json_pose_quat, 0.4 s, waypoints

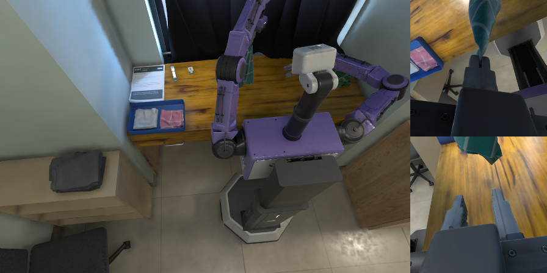R 532 -157 200, 1 94 -35, 100 -2 0, 36. L 520 78 435, -6 8 -100, -63 -77 -2, 2. Base. Camera -342 318 1179, 47 0 -88, -8 -100 -4
{"right": {"position": [0.532, -0.157, 0.200], "rotation": [0.401, -0.586, -0.575, -0.406], "gripper": 0.036}, "left": {"position": [0.520, 0.078, 0.435], "rotation": [0.026, -0.941, 0.336, 0.040], "gripper": 0.002}, "base": [0.000, 0.000, 0.000]}

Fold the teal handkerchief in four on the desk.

{"right": {"position": [0.532, -0.153, 0.200], "rotation": [0.404, -0.586, -0.569, -0.412]}, "left": {"position": [0.518, 0.080, 0.434], "rotation": [0.015, -0.978, 0.207, 0.027], "gripper": 0.000}}
